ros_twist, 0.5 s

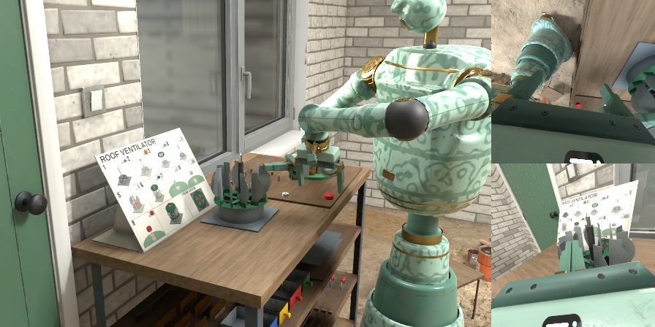R 480 -169 181, 99 -11 1, -11 -99 1, 0. L 385 14 171, -20 -17 -96, 65 -76 0, 110. Base. Camera 1010 1202 621, -30 -91 -28, -95 32 0

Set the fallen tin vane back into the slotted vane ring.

right_twist: {linear: {x: 0.000, y: 0.000, z: -0.017}, angular: {x: 0.00, y: 0.00, z: 0.01}}
right_gripper: {position: 0.000}
left_twist: {linear: {x: 0.000, y: 0.000, z: 0.000}, angular: {x: 0.00, y: 0.00, z: 0.00}}
left_gripper: {position: 0.110}
cmd_vel: {linear: {x: 0.000, y: 0.000}, angular: {z: 0.000}}
